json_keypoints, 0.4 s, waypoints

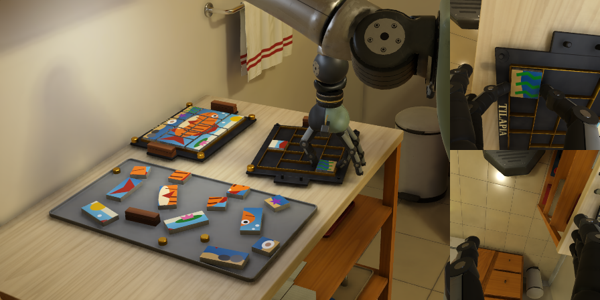R 404 72 1057, 0 0 -100, 0 100 0, 126, tips 0 -75 145, 23 74 147, 0 74 147, -23 74 147. L 354 364 884, 0 2 -100, 5 100 2, 39, tips 0 30 145, 23 -78 145, 0 -27 146, -23 -78 145. Base. Camera -1057 202 1632, 86 25 -45, 25 -97 -6
{"right": {"points": [404.7, 72.5, 1176.7, 404.5, -0.9, 1056.9, 404.5, 145.2, 1056.5], "thumb": [0.0, -75.3, 145.1], "index": [23.0, 73.6, 146.7], "middle": [0.0, 73.6, 146.7], "ring": [-23.0, 73.6, 146.7]}, "left": {"points": [354.3, 361.8, 1004.1, 355.5, 394.1, 884.8, 352.3, 334.9, 883.5], "thumb": [0.0, 29.7, 144.8], "index": [23.0, -77.5, 145.4], "middle": [0.0, -27.4, 146.5], "ring": [-23.0, -77.7, 145.0]}, "base": [0.0, 0.0, 0.000]}

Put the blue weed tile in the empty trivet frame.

{"right": {"points": [404.5, 72.2, 1177.0, 404.4, -1.2, 1057.2, 404.4, 144.9, 1056.9]}, "left": {"points": [353.7, 361.8, 1018.9, 355.2, 400.3, 899.8, 351.3, 328.8, 898.1], "thumb": [0.0, 37.2, 144.8], "index": [23.0, -85.5, 141.4], "middle": [0.0, -35.6, 146.3], "ring": [-23.0, -85.7, 141.0]}, "base": [0.0, 0.4, 0.000]}
